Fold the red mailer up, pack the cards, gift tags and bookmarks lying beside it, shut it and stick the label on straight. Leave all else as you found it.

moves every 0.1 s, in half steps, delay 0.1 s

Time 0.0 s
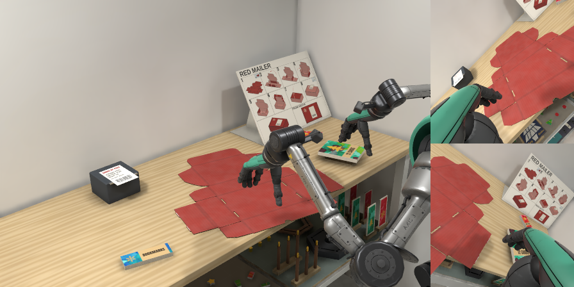C525 R600673594501600500451501587096t515488623i521606624m504606625r487607622l472604602e689635610 L525672530500600501548500412096t515512623i521394624m504394625r487393622l472396602e574672451

hold
R500492500e502480499 L500492500
R501476497e505444497 L502476499e502490508
R501456497501500502500e510412492 L501458497501500502500e503478514
R502446499e509404488 L501448497e502466512
R502442499e508408486 L501444497e499458510
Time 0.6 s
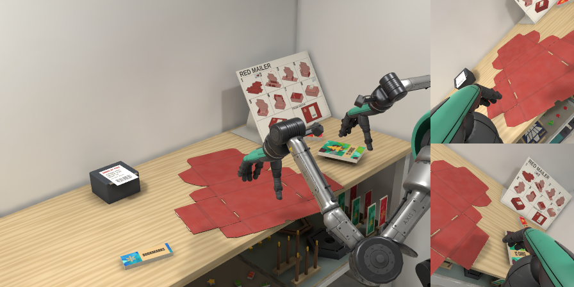C525 R600667594500600500451500587096t515488623i521606624m504606625r487607622l472604602e690625610 L525666530500600501548501412096t515512623i521394624m504394625r487393622l472396602e574670453

R500448500e507416487 L500448500e498458508
R499458503e507428487 L501458502e501462506
R499474503e505438488 L499472503499500498500e507466505
Re502462492 Le509484504
L500500500
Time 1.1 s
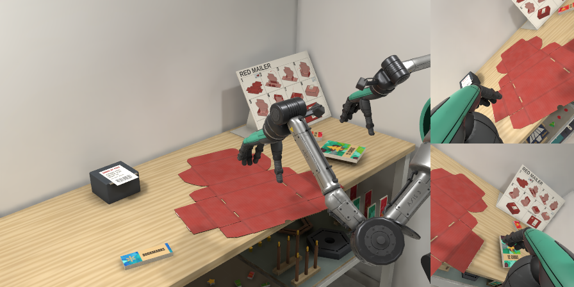C525 R600656595500600500451500587096t515488623i521606624m504606625r487607622l472604602e692604606 L525655530501600501548500412096t515512623i521394624m504394625r487393622l472396602e574659455

R500504500499500498500
hold
hold
B500501500
B502507503
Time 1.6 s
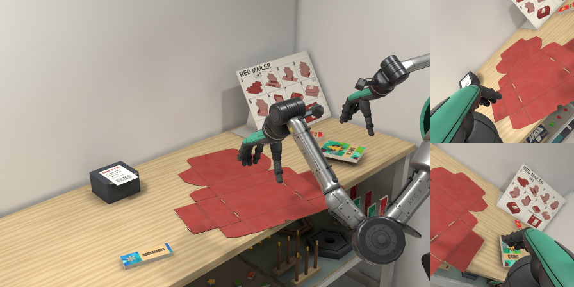C525 R600657595501600500451501587096t515488623i521606624m504606625r487607622l472604602e691602606 L525656530501600500548500412096t515512623i521394624m504394625r487393622l472396602e574659455

B504517509
B506529514
B508540519
R490500494 B511549523
B512555527
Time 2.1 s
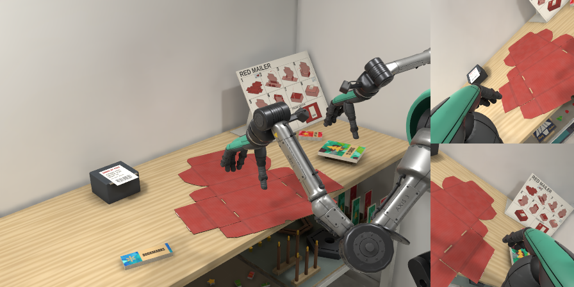C525 R583656587501600500447501585096t515488623i521606624m504606625r487607622l472604602e677602603 L512656519500600500552500414096t515512623i521394624m504394625r487393622l472396602e566659448

B513559529
B513561529
B512559528
B511555527
B511549524
